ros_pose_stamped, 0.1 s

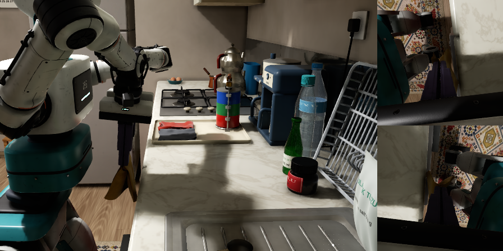R 262 -107 89, -11 7 -99, -99 2 11, 2. L 258 5 88, -10 -4 -99, 99 -2 -10, 3. Base. Camera 389 -973 446, 5 96 -29, 100 -5 0
right_pose: {position: {x: 0.2618, y: -0.1066, z: 0.0886}, orientation: {x: 0.697, y: -0.714, z: -0.063, w: 0.014}}
right_gripper: {position: 0.0023}
left_pose: {position: {x: 0.2583, y: 0.0047, z: 0.0877}, orientation: {x: -0.712, y: -0.700, z: 0.049, w: 0.023}}
left_gripper: {position: 0.0032}
base: {forward: 0.0000, left: 0.0000, turn_left: 0.000}

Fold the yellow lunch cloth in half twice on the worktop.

right_pose: {position: {x: 0.2744, y: -0.1074, z: 0.0859}, orientation: {x: 0.696, y: -0.715, z: -0.063, w: 0.016}}
right_gripper: {position: 0.0043}
left_pose: {position: {x: 0.2717, y: 0.0050, z: 0.0850}, orientation: {x: -0.712, y: -0.700, z: 0.049, w: 0.022}}
left_gripper: {position: 0.0055}
base: {forward: 0.0001, left: 0.0000, turn_left: 0.000}
